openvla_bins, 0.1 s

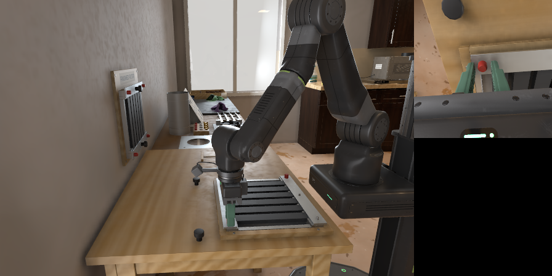R 64 222 723, 3 96 29, -3 -29 96, 26. Base. Camera 464, -3 -96 -29

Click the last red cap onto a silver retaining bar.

128 128 128 128 128 128 60 128 128 128
